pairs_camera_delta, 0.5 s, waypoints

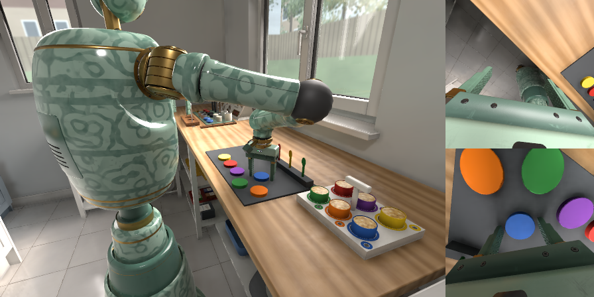R 147 100 832, 5 93 36, -85 -15 50, 72. L -226 -203 1200, 4 93 36, 75 21 -63, 110. Base. Camera 419, -4 -93 -36

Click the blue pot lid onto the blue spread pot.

R: position x=+0 y=+0 z=+1 rotation rx=+0.1 ry=-0.2 rz=+0.4 grip=-25 | L: position x=+0 y=+0 z=+0
